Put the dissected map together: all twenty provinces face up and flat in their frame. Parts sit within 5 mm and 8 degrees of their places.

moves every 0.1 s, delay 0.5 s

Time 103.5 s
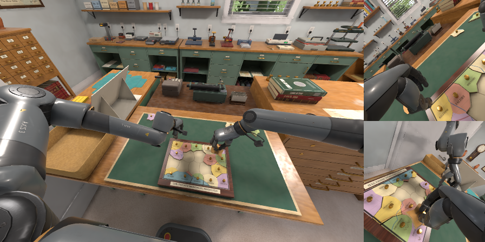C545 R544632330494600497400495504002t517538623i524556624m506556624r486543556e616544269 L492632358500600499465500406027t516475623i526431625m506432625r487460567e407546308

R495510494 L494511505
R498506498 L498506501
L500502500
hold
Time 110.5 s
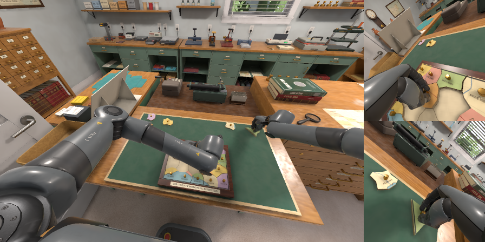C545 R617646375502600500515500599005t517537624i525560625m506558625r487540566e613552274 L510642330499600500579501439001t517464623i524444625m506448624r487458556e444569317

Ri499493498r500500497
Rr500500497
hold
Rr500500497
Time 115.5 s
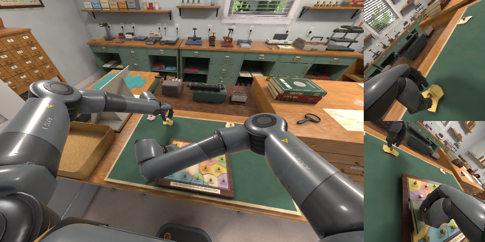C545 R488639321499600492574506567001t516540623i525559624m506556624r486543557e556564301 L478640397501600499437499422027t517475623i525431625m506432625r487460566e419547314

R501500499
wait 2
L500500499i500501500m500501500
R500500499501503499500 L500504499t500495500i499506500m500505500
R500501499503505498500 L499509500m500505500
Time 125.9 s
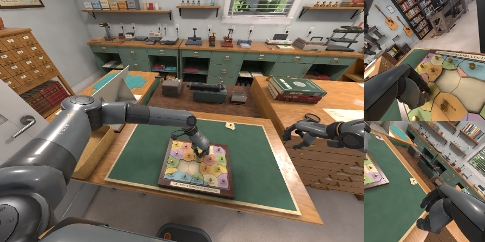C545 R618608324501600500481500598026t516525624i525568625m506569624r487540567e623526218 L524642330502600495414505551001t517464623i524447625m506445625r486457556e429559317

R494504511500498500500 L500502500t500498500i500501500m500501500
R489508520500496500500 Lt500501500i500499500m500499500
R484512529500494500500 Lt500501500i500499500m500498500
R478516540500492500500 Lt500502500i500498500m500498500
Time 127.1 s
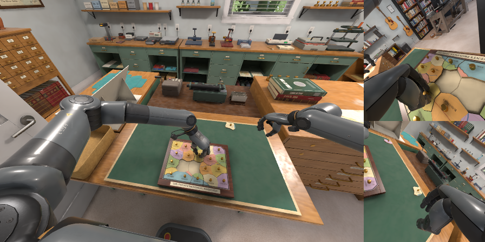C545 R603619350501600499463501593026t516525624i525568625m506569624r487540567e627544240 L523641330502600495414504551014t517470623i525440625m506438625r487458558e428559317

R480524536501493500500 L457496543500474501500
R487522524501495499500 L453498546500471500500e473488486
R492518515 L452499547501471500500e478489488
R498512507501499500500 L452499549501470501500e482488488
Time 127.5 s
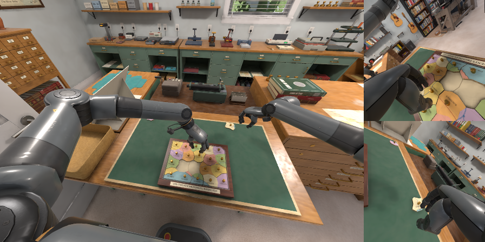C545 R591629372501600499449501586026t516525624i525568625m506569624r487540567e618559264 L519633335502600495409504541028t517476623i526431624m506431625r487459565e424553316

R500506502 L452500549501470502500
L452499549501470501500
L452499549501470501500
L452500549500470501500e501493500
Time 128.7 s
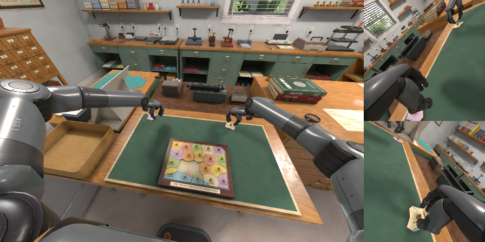C545 R583641387501600500441500581026t516525624i525568625m506569624r487540567e600570283 L460632396502600499435501424028t517475623i525431624m506431625r487460567e407543308

L499506502
hold
hold
hold
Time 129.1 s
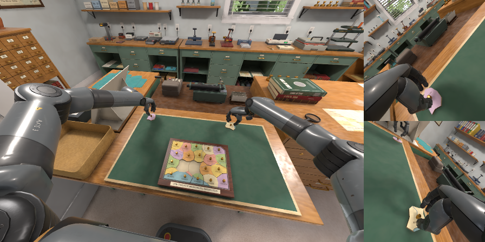C545 R583641387501600500441500581026t516525624i525568625m506569624r487540567e600570283 L448637409502600499457499410028t517475623i525431624m506431625r487460567e413547311

hold
hold
hold
R500499499
hold
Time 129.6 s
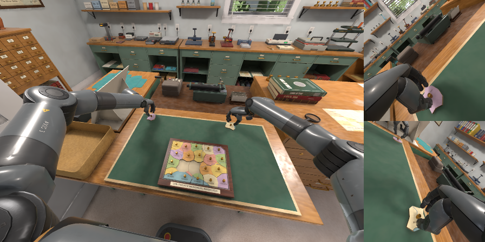C545 R583641387501600500441500581026t516525624i525568625m506569624r487540567e600570283 L448640410501600500459500409028t517475623i525431624m506431625r487460567e415550312

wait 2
R500505499t500505500i499495500m500496500
R500509499
R500511499t500505500i499494500m500495500
R500510500t500504500i499494500m500495500
R499508500t500504500i499494500m500495500
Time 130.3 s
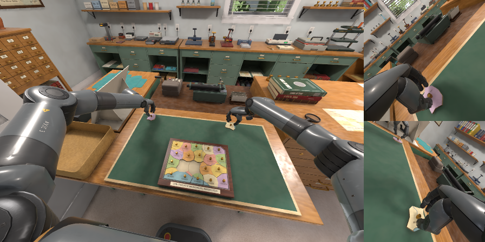C545 R583641387501600500441500581026t516525624i525568625m506569624r487540567e601570283 L448640410501600500459500409028t517475623i525431624m506431625r487460567e415550312

R500504500t500504500i499494500m500495500
Rt500504500i499494500m500495500
Rt500505500i499494499m500495500
Rt500505500m500495500
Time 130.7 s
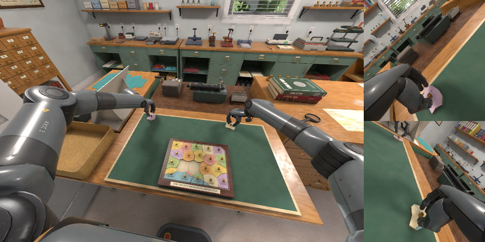C545 R583645386501600500441500581016t517530624i525563625m506564624r487540567e600571283 L448640410501600500459500409028t517475623i525431624m506431625r487460567e415550312

Rt501503499m500499499
R500501500t501507497i500496499m500498498r500500498
Rt502512496i500495498m500496497r500500497
Rt501512496i500494498m500495498
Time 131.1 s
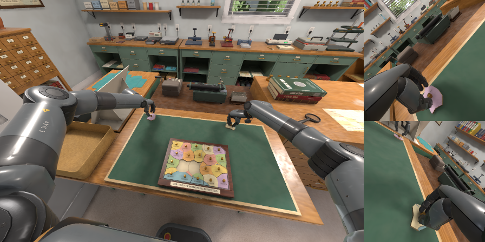C545 R583646386501600500441500581005t516535624i524556625m506558625r487540567e599572283 L448640410501600500459500409028t517475623i525431624m506431625r487460567e415550312

Rm500494498r500500497
Rr500500497
Rr500500497
R500498500m500494497r500500497
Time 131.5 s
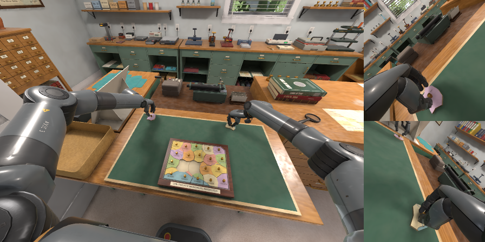C545 R583646386501600500441500581003t517536623i524553625m506557624r487540566e599572284 L448640410501600500459500409028t517475623i525431624m506431625r487460567e415550312

R500490499
R500480499r500501497
R498473497500502500500e514484494
R493470494500504500500 L500500499
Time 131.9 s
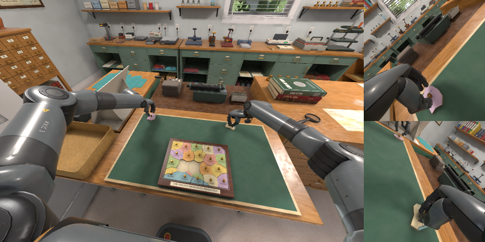C545 R583646386501600500441500581001t516537623i524553625m506557625r487540562e599572284 L448640410501600500459500409028t517475623i525431624m506431625r487460567e415550312

R486475487500507500500r500501499
R477483480500511501500
R467492471499517502500e521499476
R459496464499521502500e518509474
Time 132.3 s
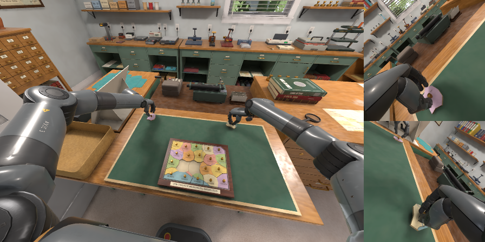C545 R583641386501600500441500581001t516537623i524553625m506557624r487541558e601571282 L448640410501600499459500409028t517475623i525431624m506431625r487460567e415550312

R453498459500523502500
R450499457500525502500
R449500457500526502500
R448500456501527502500
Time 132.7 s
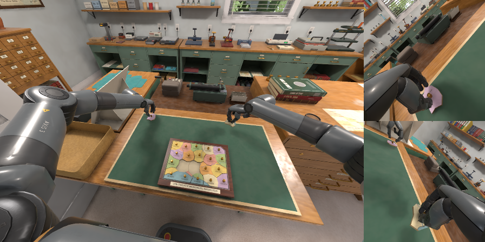C545 R576632380501600500453500588001t516537623i524553625m506557624r487542557e609564276 L448640410501600499459500409028t517475623i525431624m506431625r487460567e415550312

R449500457501527502500
R449500457501526502500
R448500456501526502500e467530519
R448501456501527501500e459526525
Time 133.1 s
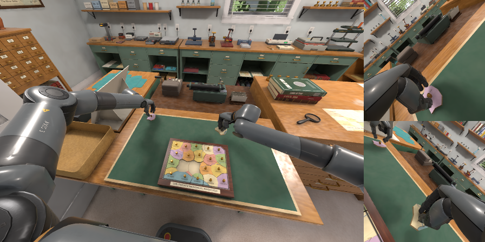C545 R555631363499600500486500599001t516537623i524553625m506556624r487542557e615569267 L448640410501600499459500409028t517475623i525431624m506431625r487460567e415550312

R450503457500526500500e451527524
R451506458500525500500e444531518
R456511463500521501500e449520518
R464515470500517500500e462484533
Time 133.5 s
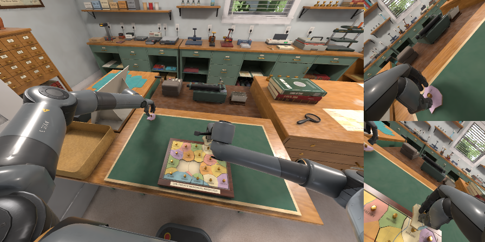C545 R534631344496600504525497597001t516537623i524553625m506557624r487542557e608581269 L448640410501600500459500409028t517475623i525431624m506431625r487460567e415550312

R477517480500512499500e474473532
R488517489500508499500e481484518
R494513494499504500500e491498505
R498507497e497500501
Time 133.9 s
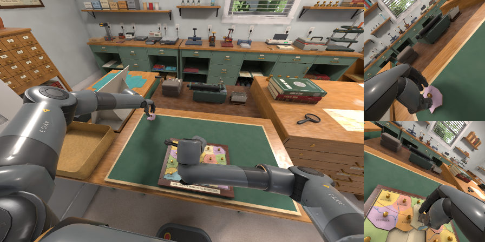C545 R513632326496600507558496581001t516537623i524553625m506556624r487542557e589594277 L448640410501600500459500409028t517475623i525431624m506431625r487460567e415550312

hold
hold
hold
R500501499 L499505501499500500500t500498500i500502500m500503499
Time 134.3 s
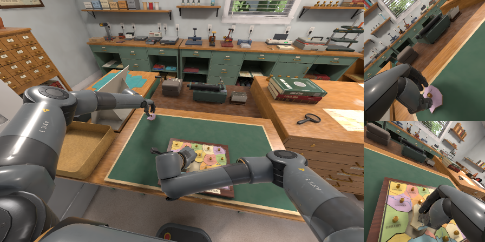C545 R504639319498600509571495571001t516537623i524553625m506556624r487542557e577588288 L448640410501600499459500409028t517475623i525431624m506431625r487460567e415550312

R501503498501499500500 L499509501t500495500i500504500m500506499
R500504498 L500512500i500504500
R500504498 L500511501t500496500i500505500m500505500
R498504496 L499508500t500496500i500505500m500504500
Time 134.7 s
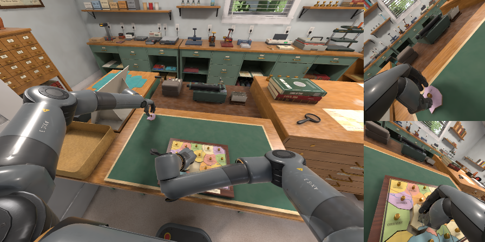C545 R503640319498600509571495570001t516537623i524553625m506557624r487542557e576588288 L448640410501600500459500409028t517475623i525431624m506431625r487460567e415550312

R496502495499500499500 L500504500t500496500i500505500m500504500
R496502497497500499500 L500502500t500496500i500505500m500504500
R497503499495500498500 Lt500496500i500505500m500504500
R498503500494500498500 Lt500496500i500505500m500504500
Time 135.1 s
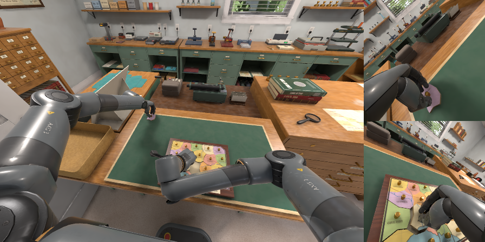C545 R503641318498600509570495571001t516537623i524553625m506556624r487542557e576589288 L447644410501600499459499409019t517471623i525435625m506437624r487460567e416553313

R497504501494500498500e494497504 Lt500496500i500505500m500504500
R497505501 Lt500501500i500500499m500505500
R498505500498500499500 Lt500497499i500502499m500501500
Lt501492498i500504499m500501499r500500499
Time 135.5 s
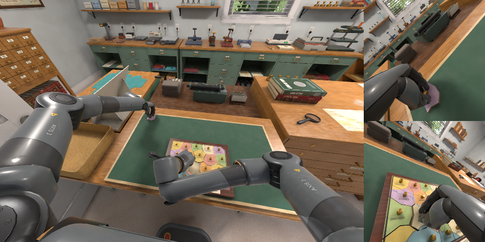C545 R502642317499600507570496571001t516537623i524553625m506557624r487542557e574589288 L447646410501600499459499409009t517467624i525441625m506442624r487460567e417555313

R499504500 Lt501489497i500505499m500501498r500500497
Lm500503498
Ri500498499r500501499 Li500506498m500504498r500500497
Lr500500497
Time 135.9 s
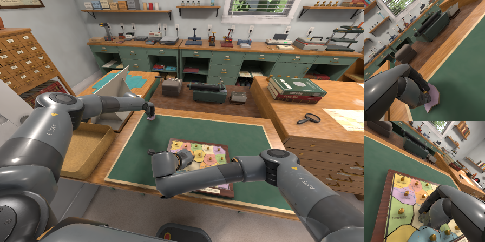C545 R502643318502600501570498571001t516537623i524552624m506557624r487542557e572589289 L447645410501600499459499409005t517466624i524444625m506446625r487460567e417555313

Lr500500497
hold
Lt502491497r500500497
L499501501t502490497
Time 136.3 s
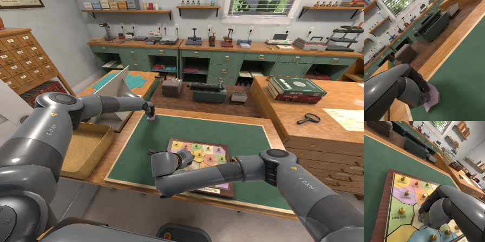C545 R501643318503600501570498571000t516537623i524551624m506557624r487542557e572589289 L447646410501600499459499409003t516464623i524444625m506445624r487460564e417555313

Lr500499497
hold
Li499506498m500505498
R499502500 Lr500499499
R499500500 Lt501489497
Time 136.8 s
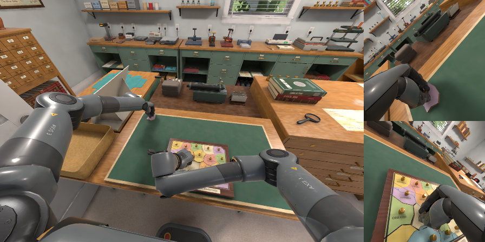C545 R501643318503600501570498571000t517538623i524552624m506557624r486543556e572589289 L447646410501600499459499409003t516464623i524444625m506445624r487460560e417555313

R499498500e500495503 Li499507498r500499499
R499495500e501491505
R499493500e501490506 Lt502488496
R500494500e501493504
R500497500e500496502
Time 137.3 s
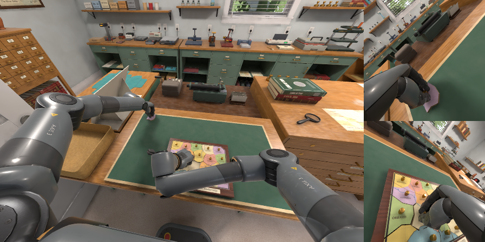C545 R501642318503600500570498571001t517538623i524552624m506557624r486543556e572589289 L447646411501600499459499409002t517464623i524445625m506445624r487458557e417555313

Rm500492496
hold
hold
R501500502501503498500e495487508
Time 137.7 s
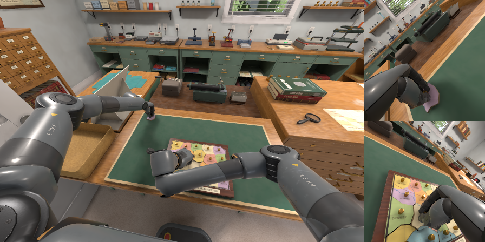C545 R501640317502600500570498571001t517538623i524552624m506557624r486543556e572586291 L447645410501600499459499409002t516464624i524445625m506445624r486457556e417555313

R503499504502507496500e489475515
R503499504e492478512
R502501502e497487506
R502503501e498491504
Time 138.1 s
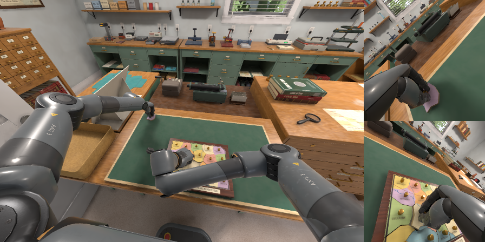C545 R501640317502600500570498571001t517538623i524552624m506557624r486543556e572585291 L447646410501600499459499409002t516464623i524445625m506445624r486457556e417555313

R500504500e497493503
R497503497e494497502
R494503495499500500500
R496502496498500501500
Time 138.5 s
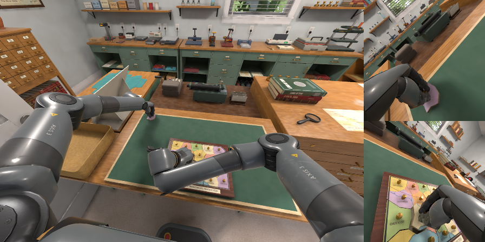C545 R502640319506600502574494567001t517538623i524552624m506557624r486543556e569578295 L447645410501600499459499409002t516464623i524445625m506445624r486457556e417555313

R499502500497500503500
R501502502496500504500
R500502502496500504500
R499502501497500503500
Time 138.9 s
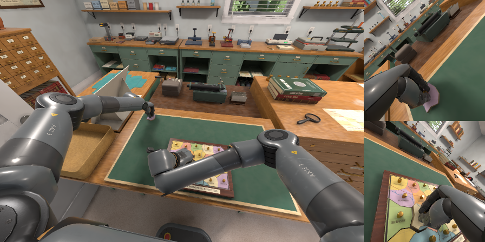C545 R502642318506600502574494567001t517538623i524552624m506557624r486543556e568575297 L447646410501600499459499409002t516464623i524445625m506445624r486457556e417555313

R499502501
hold
hold
hold
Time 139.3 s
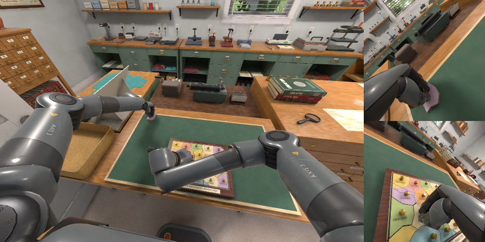C545 R501642318502600497575501567001t517538623i524552624m506557624r486543556e569576296 L447646410501600499459499409002t516464623i524445625m506445624r486457556e417555313

Rt500505499i500499500m500496499 L501490500e500489501
R500500500t500499500i500499500m500499500 L501479500
Ri500501500m500501500 L501470499500502500500
Rt500499500i500502500m500502500 L504470493500506500500
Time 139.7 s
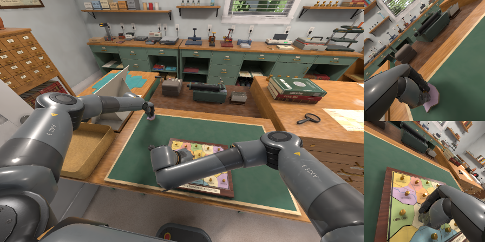C545 R501643318500600495575503567000t517538623i524552624m506557624r486543556e570576296 L447646410501600499459499409002t516464623i524445625m506445624r486457556e417555313

Rt500499500i500503500 L510475486500513500500
R500498500t500498500i500503500m500502500 L516482478500521500500
R500493500t500491500i501513500m500509499r500499504 L523490468500531499500
R500487500t500491500i501513500m500511499r500497506e499485505 L529495460500539499500
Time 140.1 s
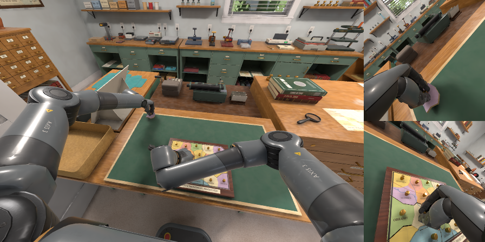C545 R501643318500600495575503567003t517536623i524552625m506558625r486543556e570576296 L447640410501600499459499409002t517463623i524445625m506445624r486457556e416550313

R504481503500499499500t500492500m500507500r500498507e502473508 L532498455500544499500
R511477507500496499500m500501500r500499506e511466507 L534499454500547498500
R523477512500492500500i500502500r500500504e523461503 L536500453499548498500
R534478516500488500500m500499500r500500503 L537501452499548498500
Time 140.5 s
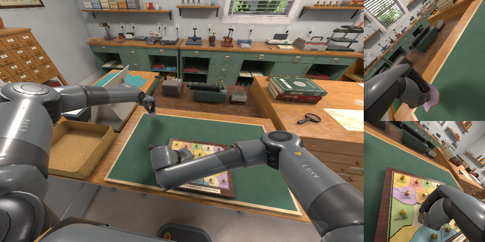C545 R501642318500600495574503567008t517534623i524556624m506561625r486543556e570576296 L452630403500600499438500421002t517463623i524445625m506445624r486457556e410545309

R547478519500484500500 L538501452499548498500e515509510
R555478519500481501500 L537500452498548498500e519507511
R560479516501479501500e566474459 L537499451498548499500e523507513
R561479512501478500500e564476448 L536500451498547499500e527507514
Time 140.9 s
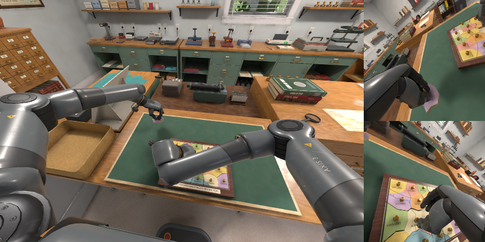C545 R504634320501600496572503570027t517525623i525568624m506569624r487540564e572567298 L466629384502600500403502475002t517463623i524445625m506445624r486457556e405550306

R561480507501478500500e557474439 L537501452498547499500e531507514
R560480503501478500500 L536500453498547499500e535506514
R560479499501478500500 L537500452498548500500e539506513
R559479494500478500500 L536500452498547500500e543506512
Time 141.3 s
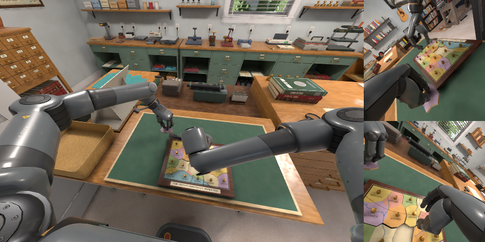C545 R524624328501600496552503585027t516525623i526569624m506569624r487540566e593552292 L481629364504600498410504543002t517463623i524445625m506445624r486457556e410554309

R558480490500478500500 L536502453498546501500e545505509
R557480488501478501500 L534505455498543501500e549504507
R555480486501478501500 L528510462498537501500
R553480485501479500500 L522514470499529500500
